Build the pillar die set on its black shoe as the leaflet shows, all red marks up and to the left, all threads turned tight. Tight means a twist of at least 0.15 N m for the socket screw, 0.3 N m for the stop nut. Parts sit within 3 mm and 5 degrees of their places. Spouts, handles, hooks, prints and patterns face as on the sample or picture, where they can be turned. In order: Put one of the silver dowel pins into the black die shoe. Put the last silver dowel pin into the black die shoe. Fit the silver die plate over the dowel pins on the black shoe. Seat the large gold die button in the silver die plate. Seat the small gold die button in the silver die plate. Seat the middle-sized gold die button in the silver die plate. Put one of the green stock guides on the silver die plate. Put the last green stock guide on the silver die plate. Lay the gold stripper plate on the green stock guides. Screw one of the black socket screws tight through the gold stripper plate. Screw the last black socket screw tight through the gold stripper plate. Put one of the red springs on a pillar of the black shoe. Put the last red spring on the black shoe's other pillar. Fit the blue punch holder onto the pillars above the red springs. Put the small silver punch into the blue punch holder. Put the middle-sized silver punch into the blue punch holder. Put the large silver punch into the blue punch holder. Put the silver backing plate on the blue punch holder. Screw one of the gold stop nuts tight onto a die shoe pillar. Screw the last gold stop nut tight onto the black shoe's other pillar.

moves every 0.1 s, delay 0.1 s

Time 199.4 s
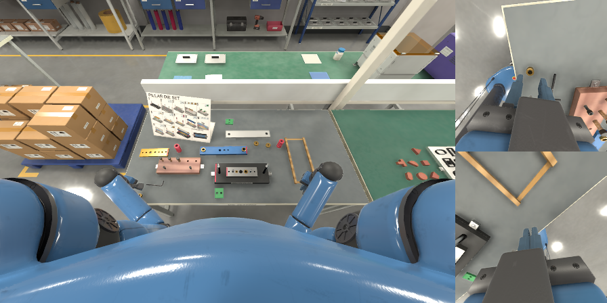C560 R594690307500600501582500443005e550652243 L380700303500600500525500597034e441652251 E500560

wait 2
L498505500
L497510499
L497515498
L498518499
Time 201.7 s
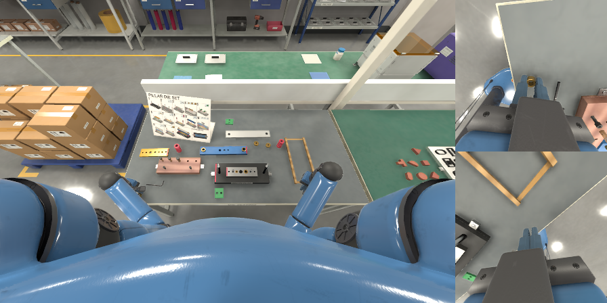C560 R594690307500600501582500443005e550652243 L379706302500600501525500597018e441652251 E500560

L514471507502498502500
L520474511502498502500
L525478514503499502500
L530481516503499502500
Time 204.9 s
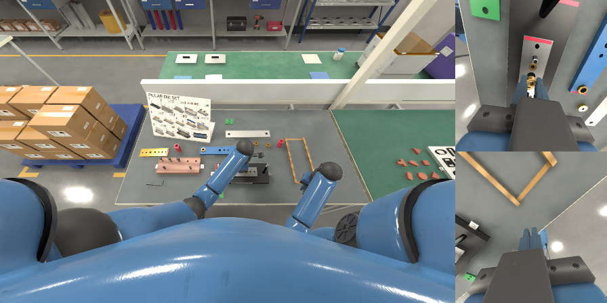C560 R594690307500600501582500443005e550652243 L517695334500600500500500600018e467645273 E500560

hold
hold
hold
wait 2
L500503500
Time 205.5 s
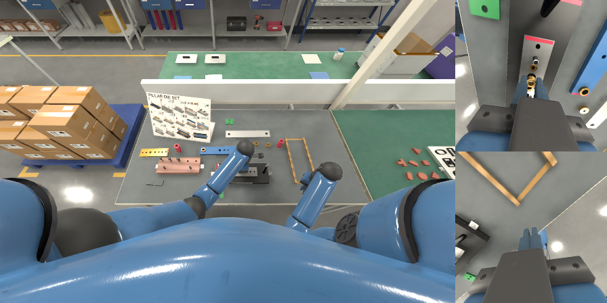C560 R594690307500600501582500443005e550652243 L518696334500600500499500600018e467645273 E500560

L500507500
L500507500
L500505500
L500504500
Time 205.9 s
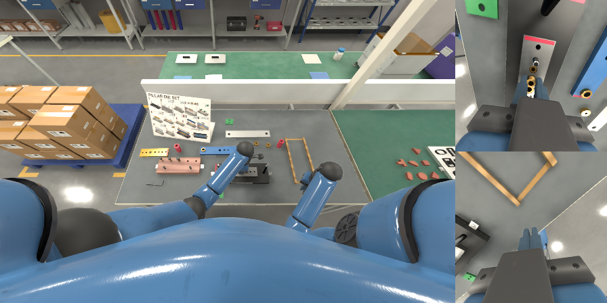C560 R594690307500600501582500443005e550652243 L518699334500600500499500600018e467645273 E500560

L500504500
hold
hold
L499504500
L499505499
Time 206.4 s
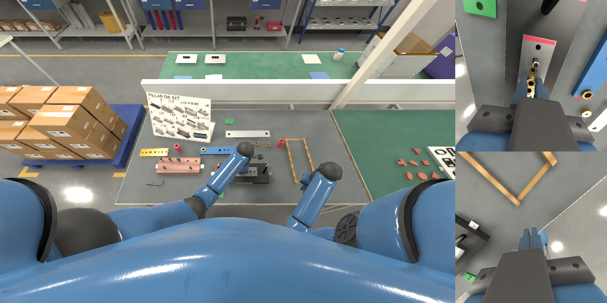C560 R594690307500600501582500443005e550652243 L518700335500600500499500600018e467645273 E500560

L499505499500500500500
hold
hold
L499502499
L499501500500500500512
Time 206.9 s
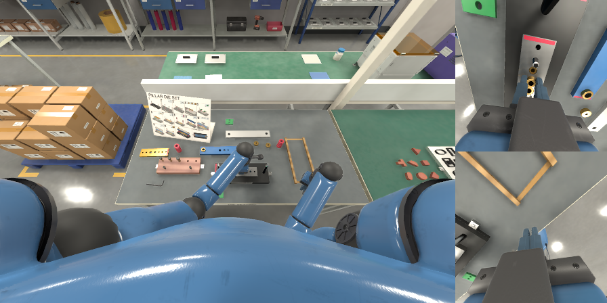C560 R594690307500600501582501443005e550652243 L518700335500600500499500600018e467645273 E500560

L499500500
hold
hold
hold
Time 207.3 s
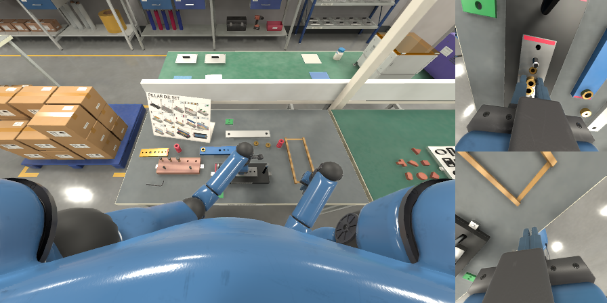C560 R594690307500600501582500443005e550652243 L517700335500600500499500600030e466646273 E500560

hold
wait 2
L501497500
L500494500
L500493499
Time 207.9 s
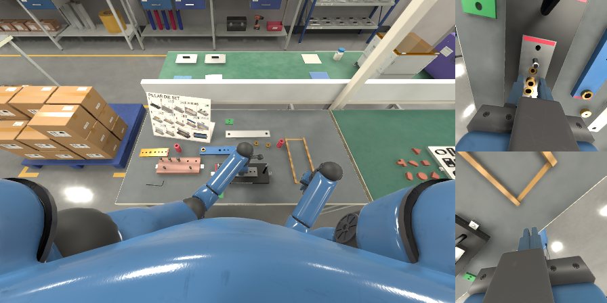C560 R594690307500600501582500443005e550652243 L518699335500600500499500600030e467646273 E500560

L500493499
hold
hold
L500500500499500500477
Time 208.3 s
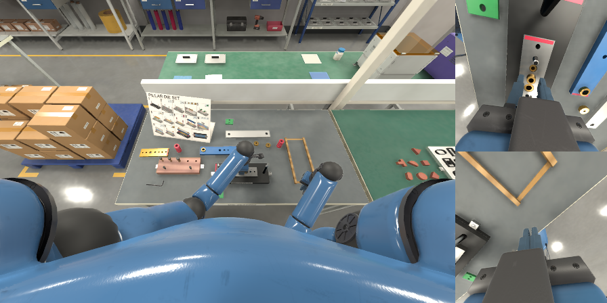C560 R594690307500600501582500443005e550652243 L518697334500600501499499600030e467646273 E500560

hold
hold
hold
hold
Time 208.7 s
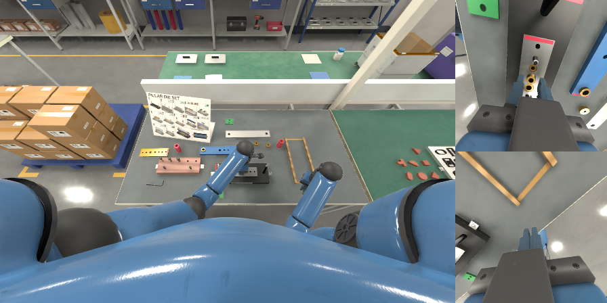C560 R594690307500600501582500443005e550652243 L518697334500600500499500600030e467645273 E500560

hold
hold
L500502500
L500505500
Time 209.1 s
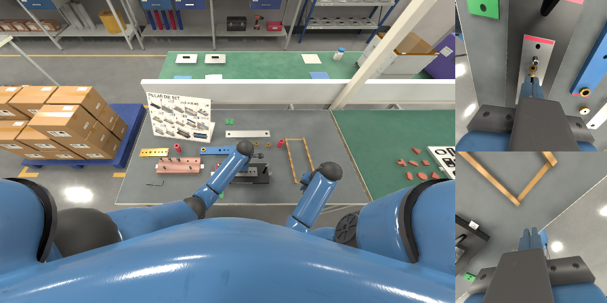C560 R594690307500600501582500443005e550652243 L518697334500600500499500600005e467645273 E500560

L499507500
L499509500
L499514499
L499517499
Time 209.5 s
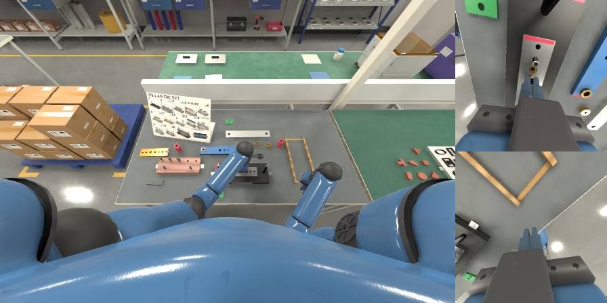C560 R594690307500600501582501443005e550652244 L518699335501600500499500600005e467645274 E500560

L498521499
L498522498
L498518498
L498517498
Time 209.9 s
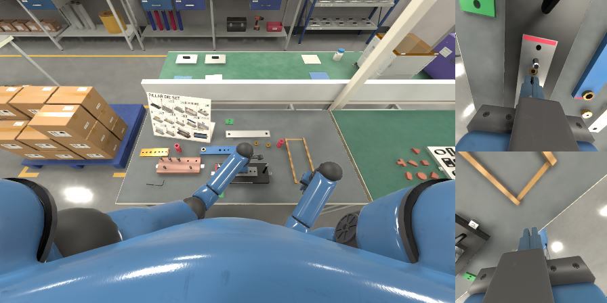C560 R595690307500600501582501443005e550652244 L518701335501600501499499600005e467645274 E500560

L498510499
L499504500
L499502500
hold
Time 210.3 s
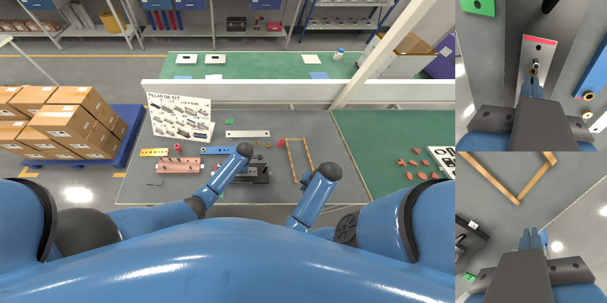C560 R594690307500600501582501443005e550652243 L518701334500600500499500600004e467645273 E500560

hold
hold
L499496500
L499489499500502500540
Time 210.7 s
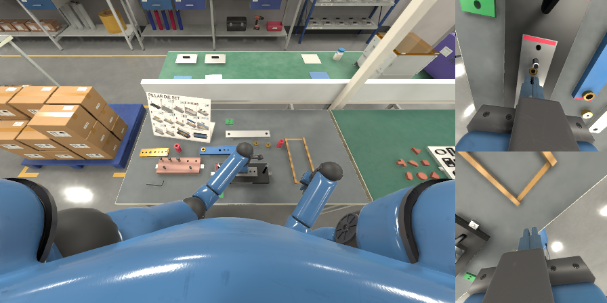C560 R594690307500600501582501443005e550652243 L518701335500600500499500600005e467646273 E500560

L497482498500508500540
L493480494500516500540
L486482487500524500540
L479486479500530500540
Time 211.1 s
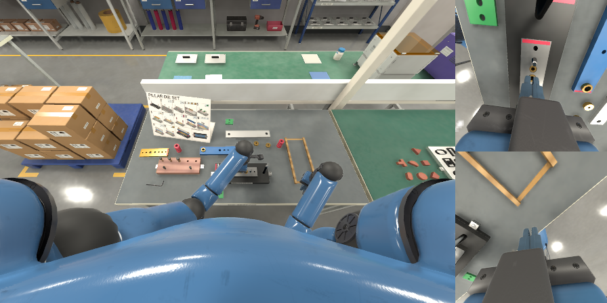C560 R594690307500600501582500443005e550652243 L516694333500600500512500599005e465646272 E500560

L472492474500535500540
L469496472500538500540
L468500471500538501500
L468503471500538501500
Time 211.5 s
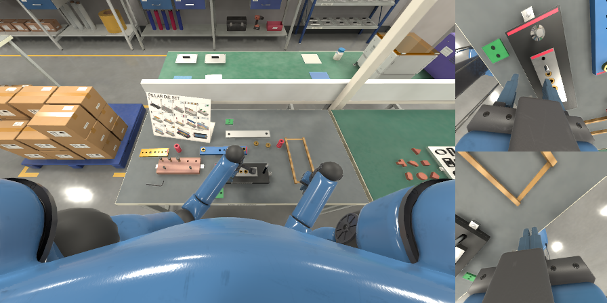C560 R594690307500600501582501443005e550652243 L505690323501600500560499580059e456650261 E500560

L469507472499538500500
L472512474499536500500
L479517480500531500500
L485520487500527500500
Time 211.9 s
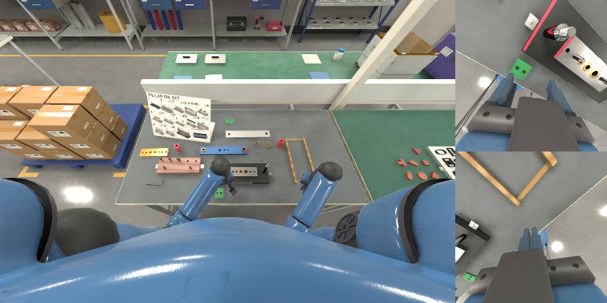C560 R594690307500600501582501443005e550652243 L491693310501600500594500535070e445652247 E500560

L492518493500520501500
L497513497500513501500
L500507499500506500500
hold
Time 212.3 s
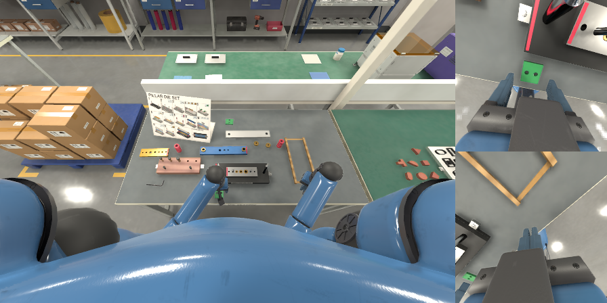C560 R594690307500600501582500443005e550652243 L487701306500600500600500503070e441652241 E500560

L500500500500500500500
hold
hold
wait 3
L500505500
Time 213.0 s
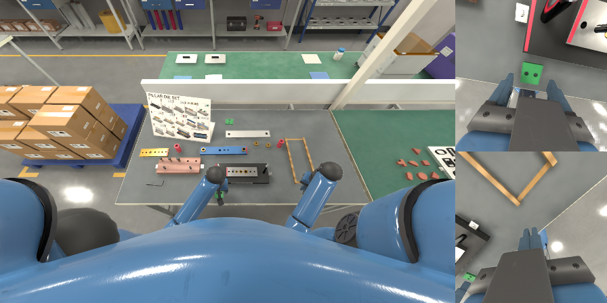C560 R594690307500600501582500443005e550652243 L487701306500600500600500503070e441652241 E500560

L500511500
L500516500
L500518499
L500516499
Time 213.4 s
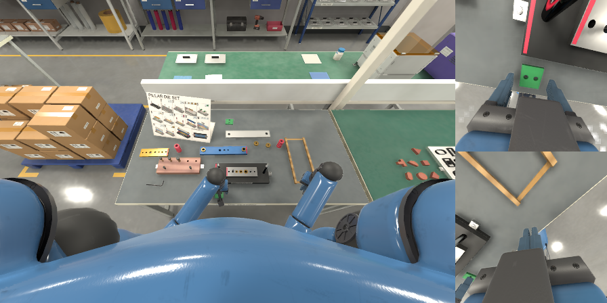C560 R594690307500600501582500443005e550652243 L487706306500600500600500503070e441652241 E500560

L500512500
L500507500
hold
hold
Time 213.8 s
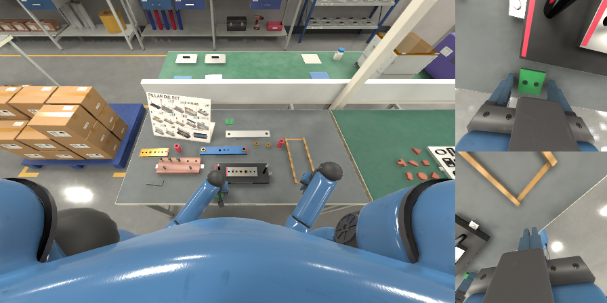C560 R594690307500600501582500443005e550652243 L487711306500600500600500503070e441652241 E500560

L500499500500500500460
L500499500500500500460
L500500500500500500460
L500500500500500500460
L500500500500500500460
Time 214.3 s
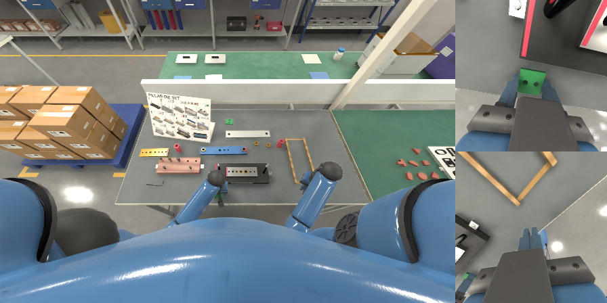C560 R594690307500600501582500443005e550652243 L487711306500600500600500503047e441652241 E500560

L500500500500500500490
L500500500500500500490
L500500500500500500490
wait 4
L500493500
L500486500
L503477502
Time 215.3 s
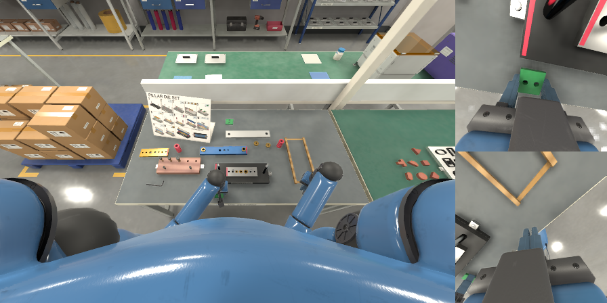C560 R594690307500600501582500443005e550652243 L487709306500600500600500503047e441652241 E500560

L506470504
L513470508500501500500
L521474514
L528481520
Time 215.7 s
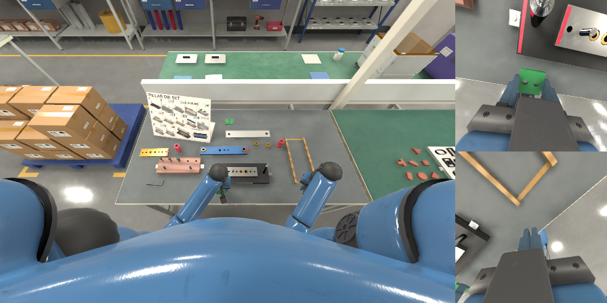C560 R594690307500600501582500443005e550652243 L492697309500600500600500502047e444652244 E500560

L531487525
L527489530
L519489534500501500500
L509490539
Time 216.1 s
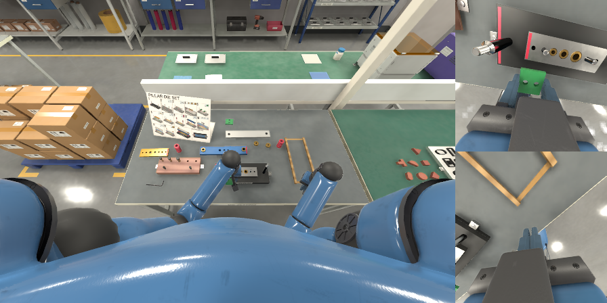C560 R594690307500600501582500443005e550652243 L503691321500600500600500502047e454651258 E500560

L501491542
L497495538
L496500532
L497505520
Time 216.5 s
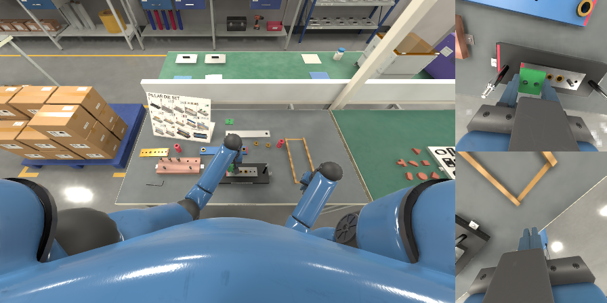C560 R594690307500600501582500443005e550652243 L504688338500600499600500501047e461647271 E500560

L498507509
L499505502
L500501500
hold
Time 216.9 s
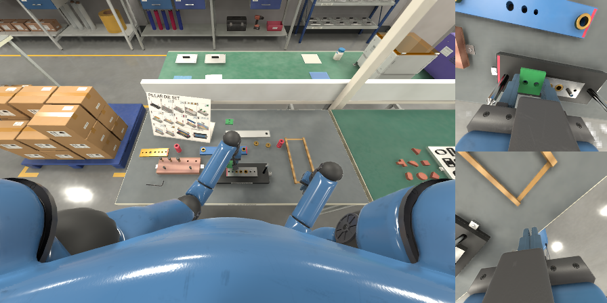C560 R594690307500600501582500443005e550652243 L503691342500600500600500501047e462646275 E500560

hold
hold
hold
hold
L500500496
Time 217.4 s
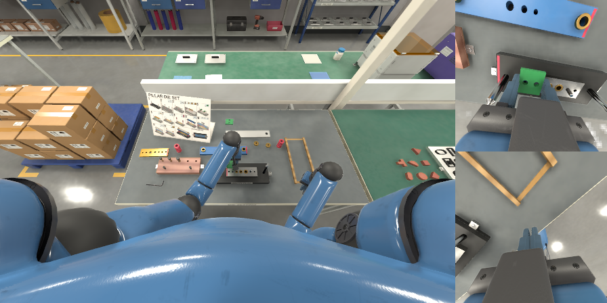C560 R594690307500600501582500443005e550652243 L503691342500600500600500501047e462646275 E500560

L500502491
L500503487
L500503485501501500500
L500503486
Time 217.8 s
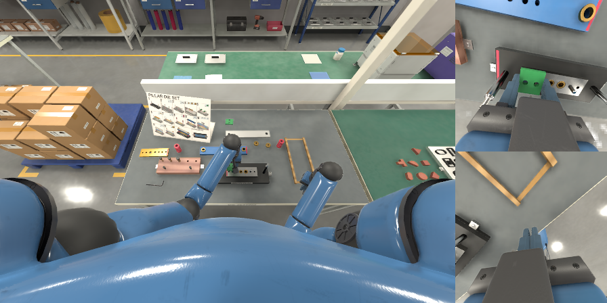C560 R594690307500600501582500443005e550652243 L503692337500600501600500500047e461647271 E500560

L500503489
L500503495
L500503499
L500504500
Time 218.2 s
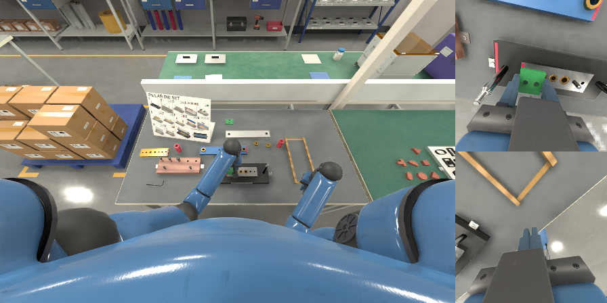C560 R594690307500600501582500443005e550652243 L503693334500600501600500500047e460648268 E500560

L500505500
L500505500
L500504499
L500503500
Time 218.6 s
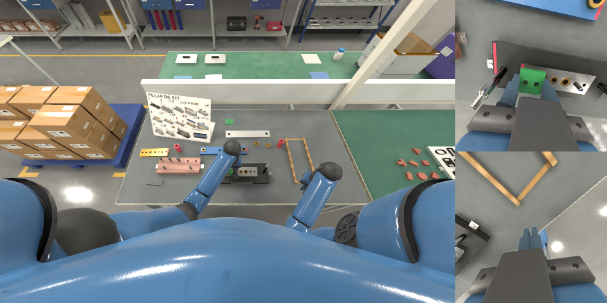C560 R594690307500600501582500443005e550652243 L503695334500600501600500500047e459648268 E500560

hold
hold
hold
L500504500
L500508500
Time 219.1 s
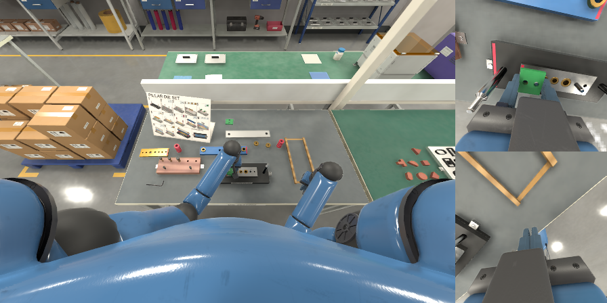C560 R594690307500600501582500443005e550652243 L503696334500600501600500500047e459648268 E500560

L500509500
L500509500
L500509500
L500508499
